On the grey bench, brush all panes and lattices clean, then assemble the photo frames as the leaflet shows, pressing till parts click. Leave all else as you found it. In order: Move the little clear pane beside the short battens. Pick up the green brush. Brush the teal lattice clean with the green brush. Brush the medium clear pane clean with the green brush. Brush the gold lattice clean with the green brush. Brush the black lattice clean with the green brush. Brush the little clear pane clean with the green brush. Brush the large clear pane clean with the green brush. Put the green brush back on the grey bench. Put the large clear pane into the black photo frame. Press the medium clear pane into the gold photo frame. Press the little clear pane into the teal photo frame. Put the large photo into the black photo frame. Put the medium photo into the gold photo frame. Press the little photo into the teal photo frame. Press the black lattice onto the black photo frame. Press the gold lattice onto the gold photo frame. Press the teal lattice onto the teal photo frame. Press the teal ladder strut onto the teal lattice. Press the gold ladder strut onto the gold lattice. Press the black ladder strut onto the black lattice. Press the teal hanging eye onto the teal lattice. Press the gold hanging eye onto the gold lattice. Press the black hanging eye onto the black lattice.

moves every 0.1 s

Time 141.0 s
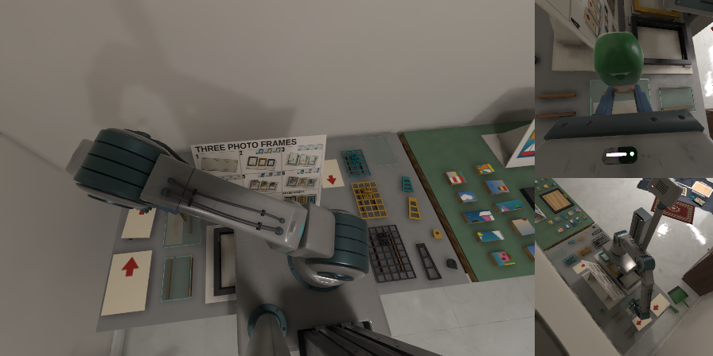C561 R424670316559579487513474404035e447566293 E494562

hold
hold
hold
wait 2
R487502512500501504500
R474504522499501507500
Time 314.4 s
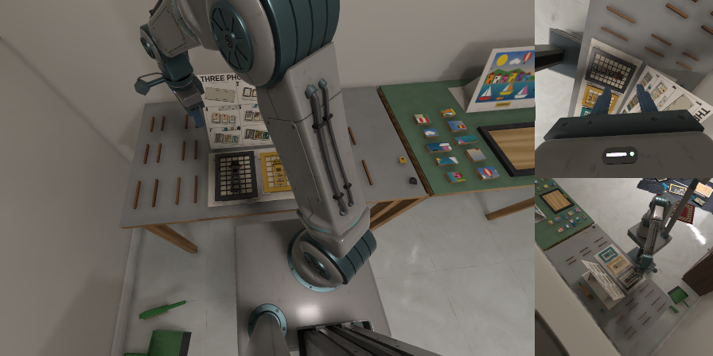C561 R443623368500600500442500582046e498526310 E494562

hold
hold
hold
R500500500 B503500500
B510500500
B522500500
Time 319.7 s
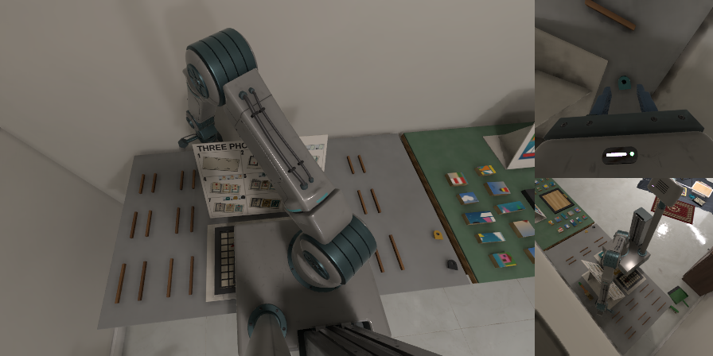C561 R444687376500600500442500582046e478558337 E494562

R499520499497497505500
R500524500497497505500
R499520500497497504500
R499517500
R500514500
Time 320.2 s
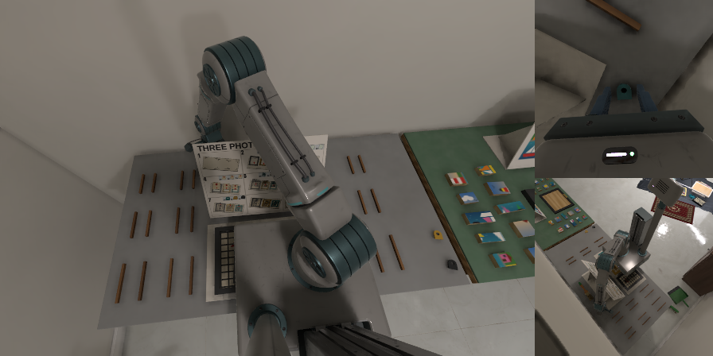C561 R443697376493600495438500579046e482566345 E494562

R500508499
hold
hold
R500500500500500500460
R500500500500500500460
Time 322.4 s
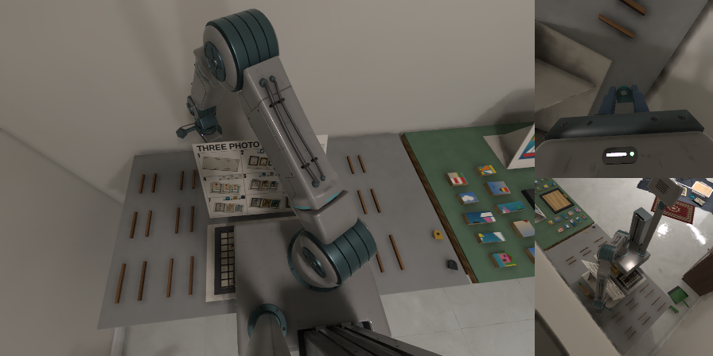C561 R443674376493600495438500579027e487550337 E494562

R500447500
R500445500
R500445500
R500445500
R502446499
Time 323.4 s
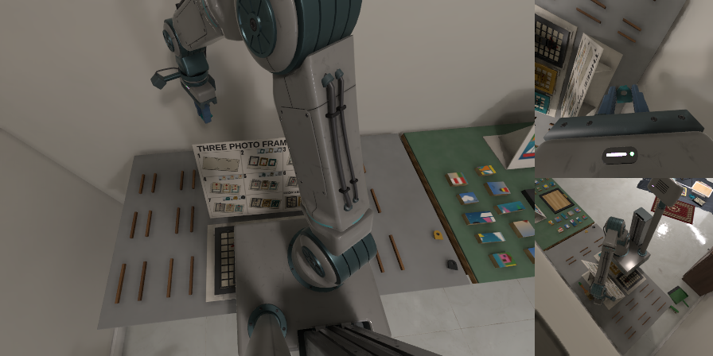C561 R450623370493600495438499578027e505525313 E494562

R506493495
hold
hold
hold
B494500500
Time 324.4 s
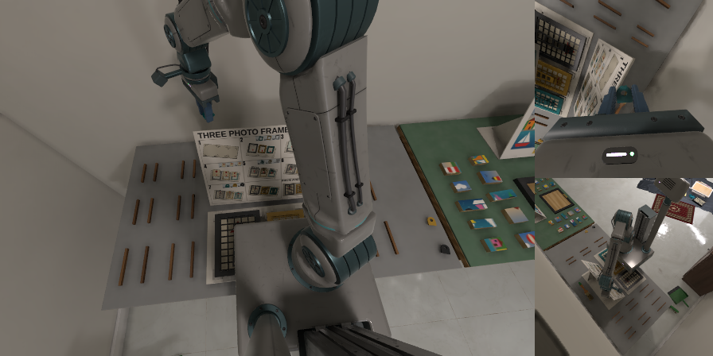C561 R451621369493600495438500578027e506524309 E494562

B436500499
R501499499 B432500499
B430500499
B431500499
B433500499
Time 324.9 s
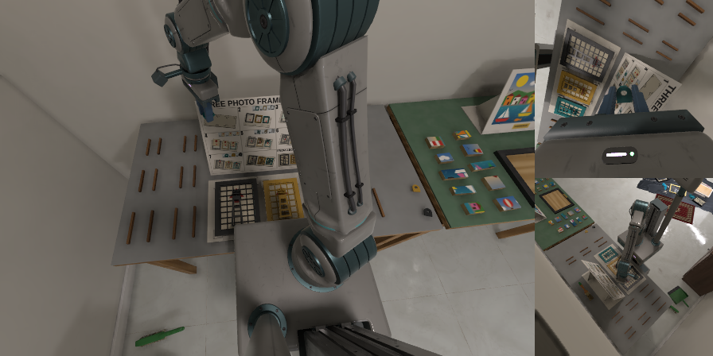C561 R451621369493600495438500578027e506524312 E494562

B438500499
B444500499
B452500499
B462500499
B474500500
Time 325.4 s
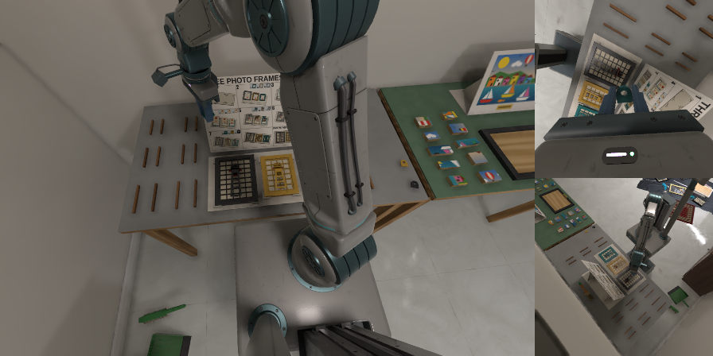C561 R451621369493600495438500578027e506524311 E494562

B486500500
hold
hold
hold
hold
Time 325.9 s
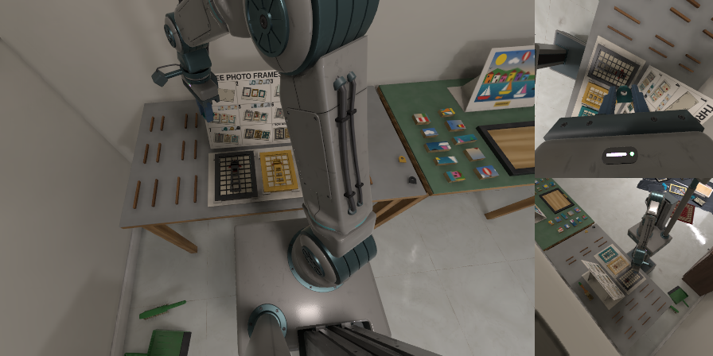C561 R451621369493600495438500578027e506524312 E494562

hold
R523511503500515499500
R546522507500530498500
R559529508500537498500
R558530508500537498500
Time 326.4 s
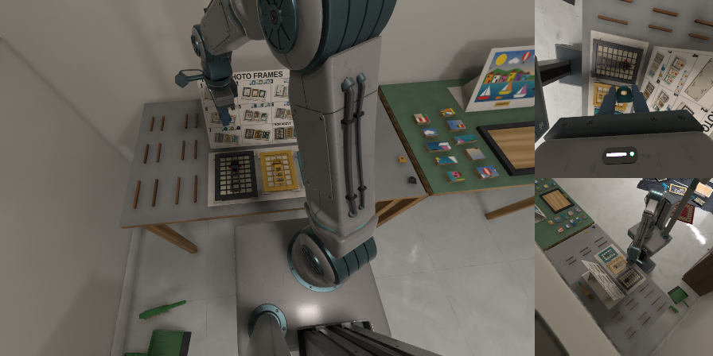C561 R463627371494600496461501592027e510523311 E494562

R556533508501537498500
R556534508501537498500
R556535508501536499500
R555536508501535499500
R554537508501535499500
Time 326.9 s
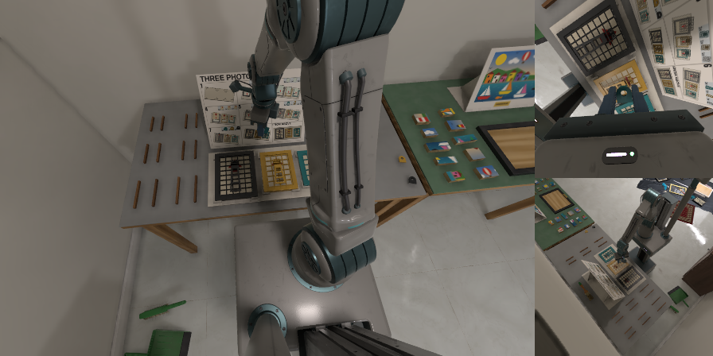C561 R495646376496600501532500595027e513524316 E494562

R553537508501535500500
R552538507501534500500e505515528
R552540507501533500500e507518531
R551541507502533500500
R551541507502533501500
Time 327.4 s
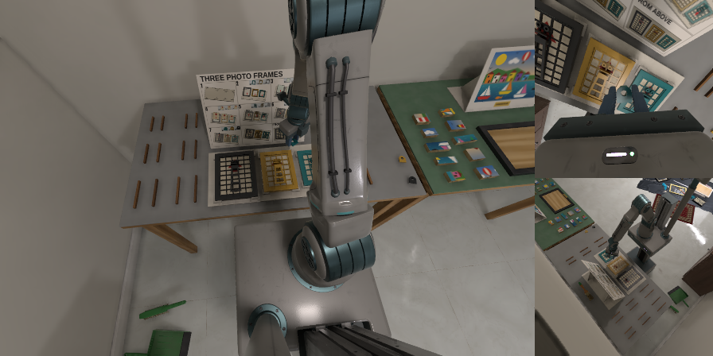C561 R522667380497600505581499559027e518533332 E494562

R548540506502531501500
R545539506502528501500
R537534505502524501500
R531527504501520501500
R518515502501512501500
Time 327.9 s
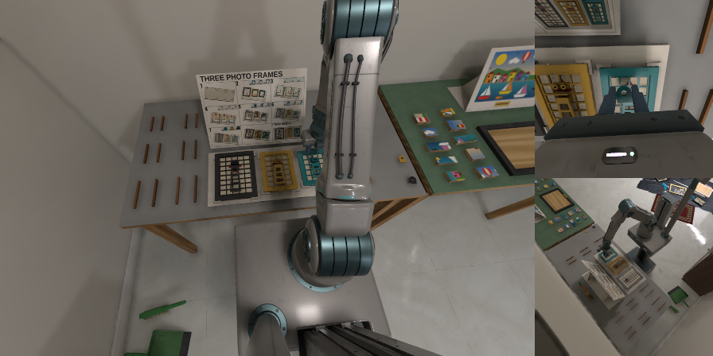C561 R542685383499600508599500515027e532545347 E494562

R506506501
hold
hold
hold
hold
hold
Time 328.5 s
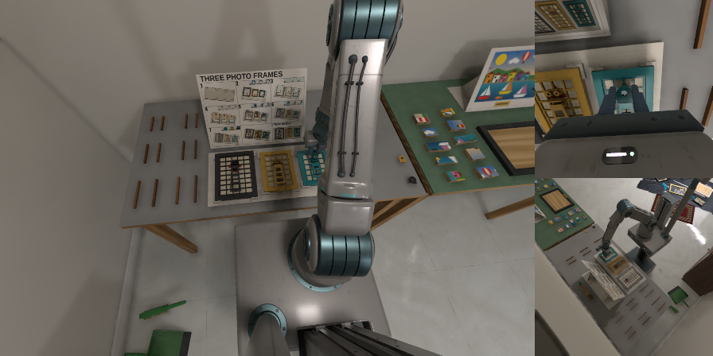C561 R544687383499600509599500511027e534546348 E494562

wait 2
R500505500
R500510500499500499500
R501511501
R500508501
hold
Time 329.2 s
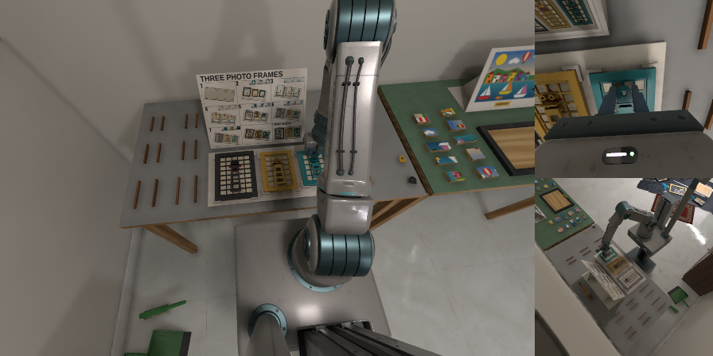C561 R544690383500600508599500511027e534549350 E494562

R500502499
hold
hold
hold
R500503500
R500507500
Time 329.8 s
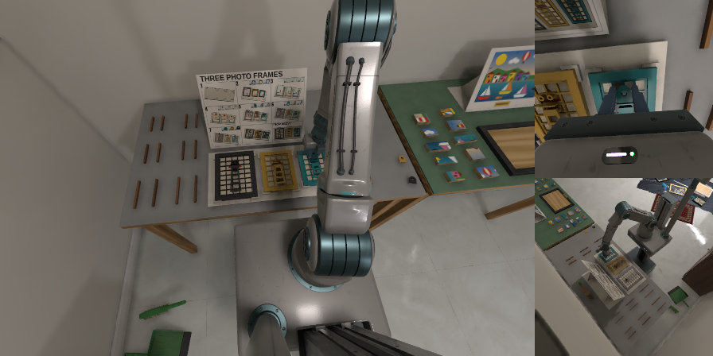C561 R544691383499600508599500511027e534550351 E494562

R500509500
R500509500
R500506500
R500504499
R500502499
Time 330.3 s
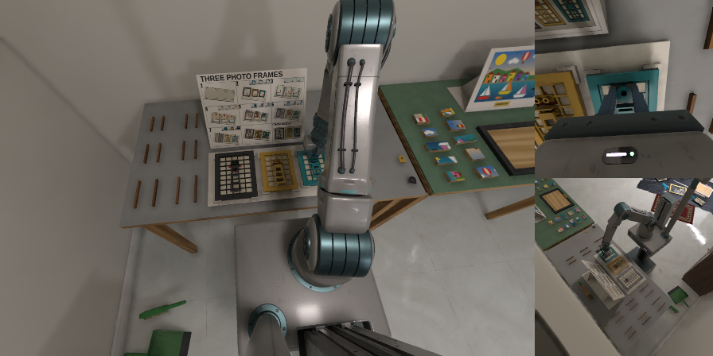C561 R544694384499600509599500511027e536552352 E494562

R500499499
R500496499
R500493499
hold
hold
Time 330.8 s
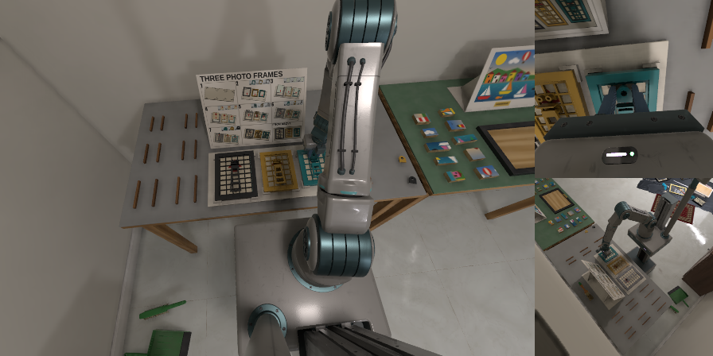C561 R544692383499600508599500511027e535550351 E494562

hold
hold
hold
R500502500
R500504500500500500516
hold
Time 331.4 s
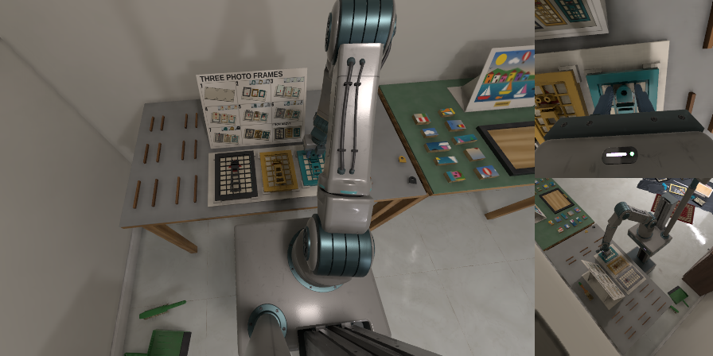C561 R544693383499600508599500511043e535551351 E494562

hold
hold
R500499500
R500488500
R500477500
R500470500
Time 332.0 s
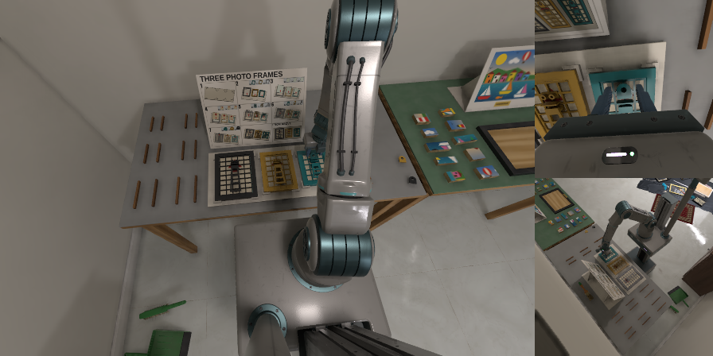C561 R544690383499600508599500511043e533548349 E494562

R500472500
R500482500
R500493500
hold
hold
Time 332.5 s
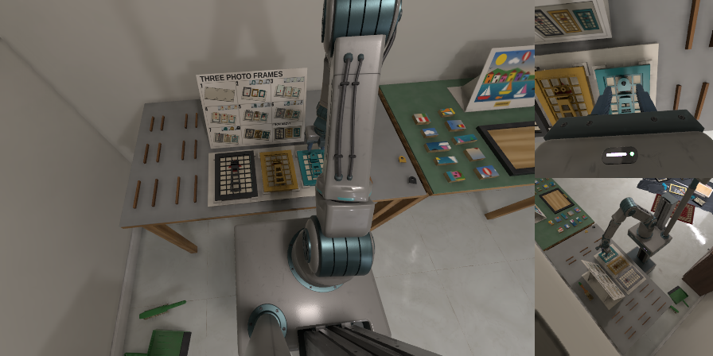C561 R544680383499600508599500511043e530542344 E494562

hold
hold
hold
R500501500
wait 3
R525496500499502500503e511500500
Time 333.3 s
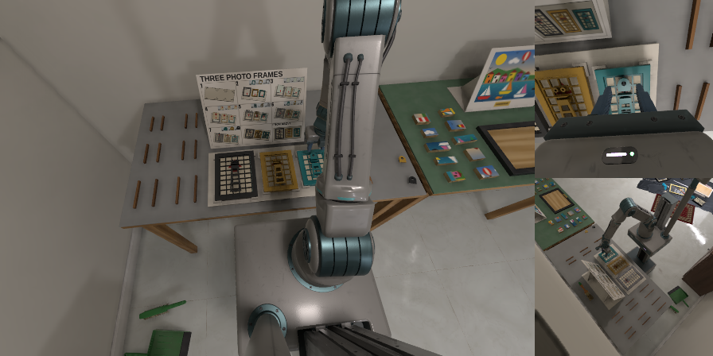C561 R544681383499600508599500511043e530543344 E494562

R550493500499504501500e524500500
R565493500499505501500e532502500
R565495499498505500500e533505501
R563497499498505500500e532508502
R563498499498506500500e531511503
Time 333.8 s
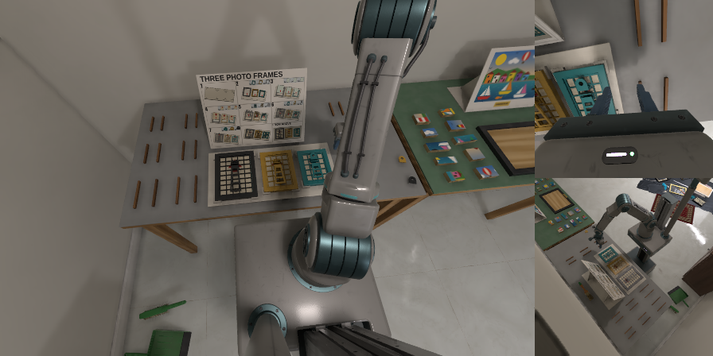C561 R573678384499600506600501503046e545545345 E494562

R564501499498505500500e531514504
R563502500498505500500
R562505500499505499500
R563506500499505499500
R563508499499505500500
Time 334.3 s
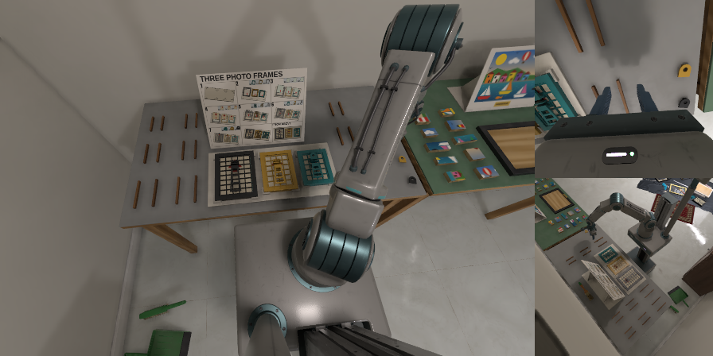C561 R606680384500600503600500494046e562554347 E494562

R562510500498505500500
R560512499498505499500
R556512500499505499500
R549511500499504499500
R540510500499503500500e521529501
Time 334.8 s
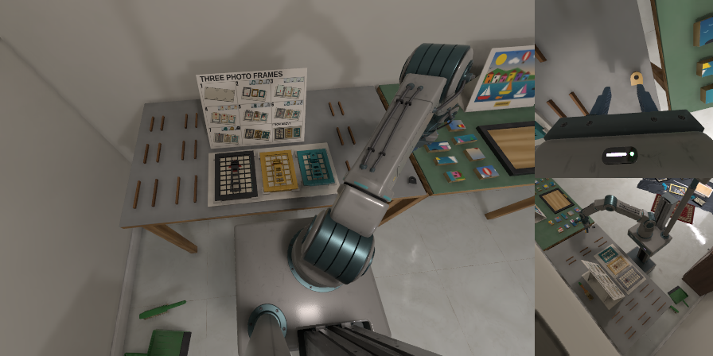C561 R636685384500600500599500486046e579570348 E494562

R523507500500502500500
R509503500
hold
hold
hold
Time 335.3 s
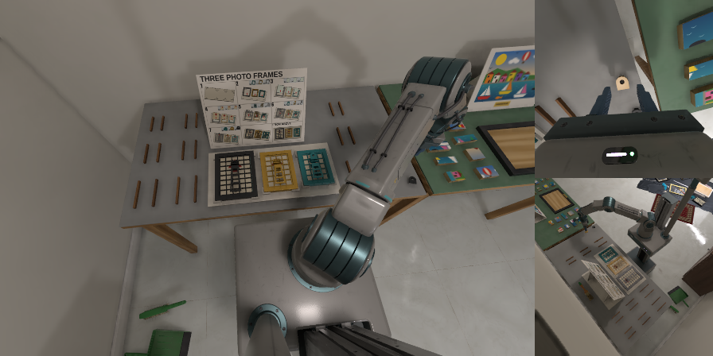C561 R642687384500600500599500484046e582575348 E494562

hold
hold
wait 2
R498509500500497499500
R497519501500494499500
R497523501500494500500
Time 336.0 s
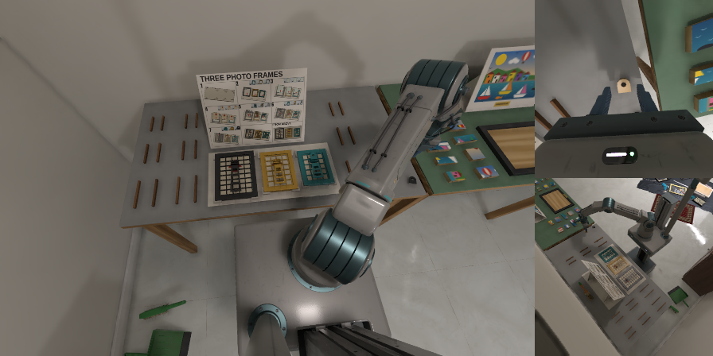C561 R641692384501600500599499489046e582577349 E494562

R499520501500495500500
R500516500
R500513501
R500507500
hold
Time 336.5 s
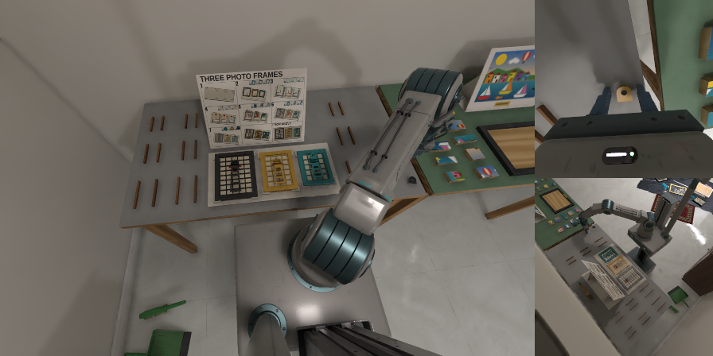C561 R641699384501600500600499492046e584582350 E494562

hold
hold
R500500501500500500460
R500500500500500500460
R499500500500500500460
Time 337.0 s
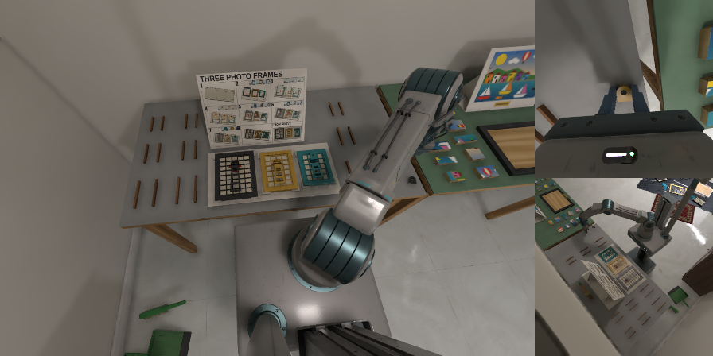C561 R641699384501600500600499492027e584582350 E494562

R500500500500500500490
R500494500500500500490
R500484500500500500490
R500475500
R499472500
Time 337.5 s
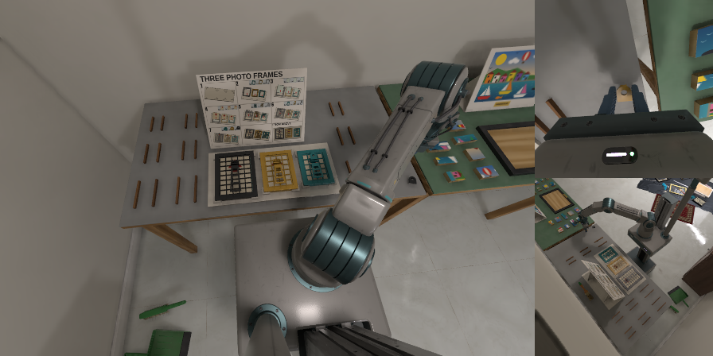C561 R641692384501600500600499492027e583578349 E494562

R500478500
R500489500
hold
hold
hold
R476496499500499500500
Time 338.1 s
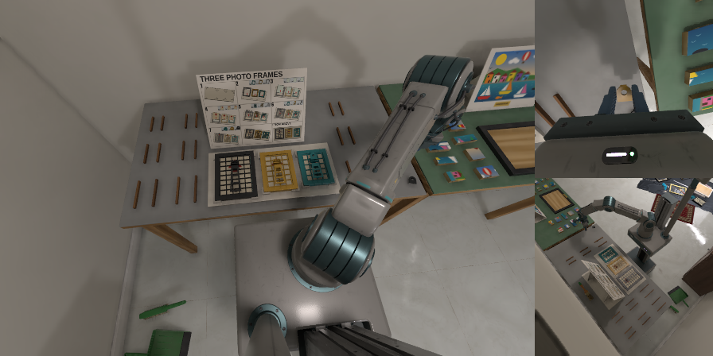C561 R641687384501600500600499492027e582574348 E494562

R451493499500498500500e469471505
R436490500500497500500e461466505
R436492500500497500500e462470503
R439493499500497501500
R438494499
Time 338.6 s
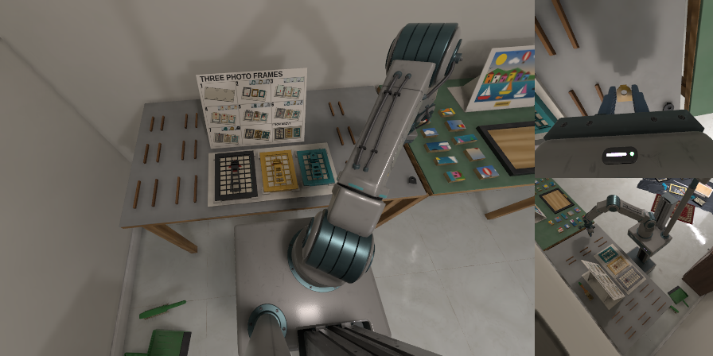C561 R612684384501600500600499497027e565559349 E494562

R437495499499498500500
R438496499499497500500
R438497499500497500500
R438498499500497500500
R437499500500497500500
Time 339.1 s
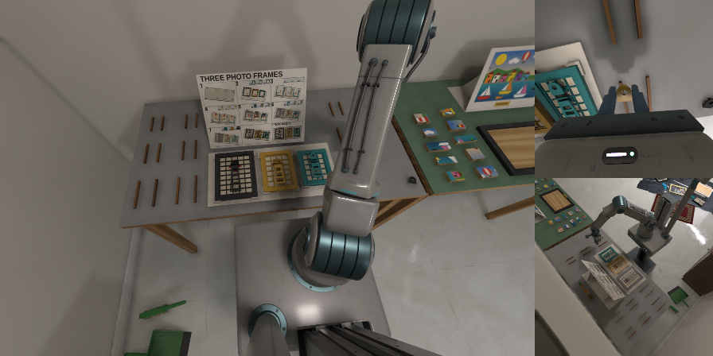C561 R580682383501600500600499501027e546549348 E494562

R438500500500497501500e461492499
R438502499500497501500e460494499
R438502499e461496498
R438503500500498500500e462497497
R438504500500497500500
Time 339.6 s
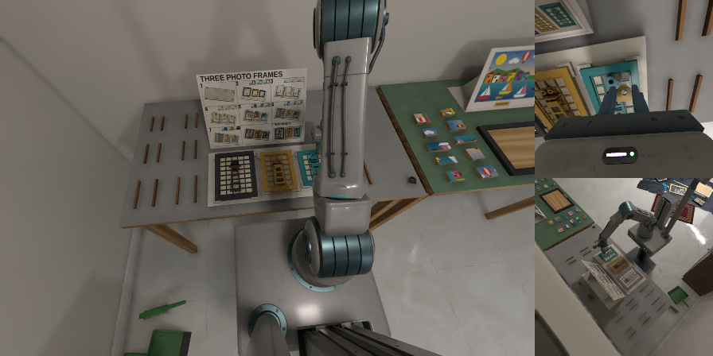C561 R548683382501600500600499506027e526546347 E494562

R438505500500497500500
R438506499500497500500
R440507499500497500500
R443507499500497501500
R449507499500498501500
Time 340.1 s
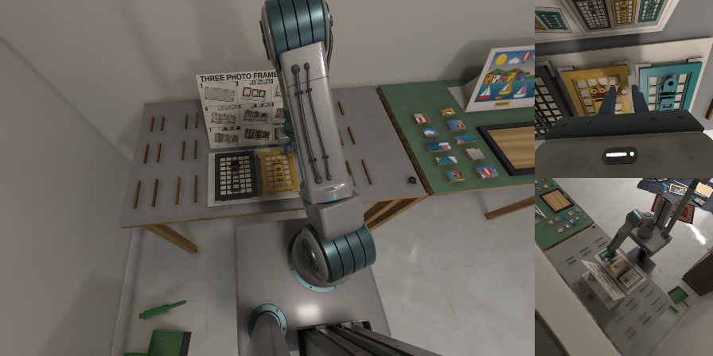C561 R517686382501600500599499511027e506548345 E494562

R458506499
R475504500500499500500
hold
hold
hold
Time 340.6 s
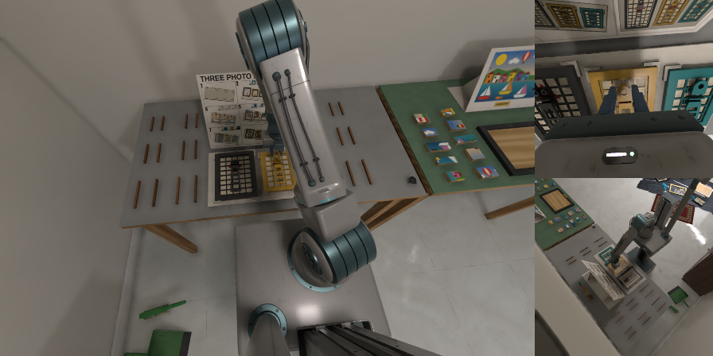C561 R505687381501600500599499513027e498550343 E494562

hold
hold
hold
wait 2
R500503499
R500506499
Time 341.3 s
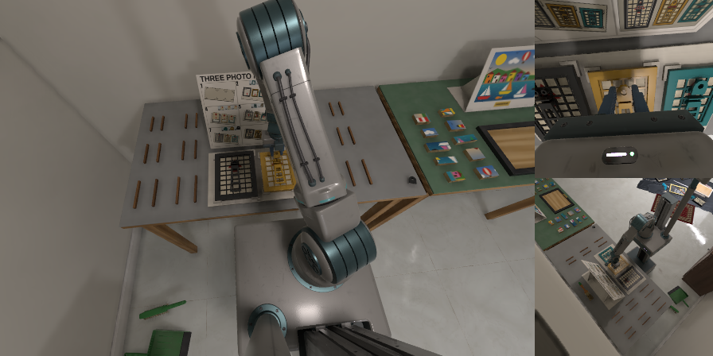C561 R505687381501600500599499513027e499550343 E494562

R500508499
R501507500
hold
R500501500
hold
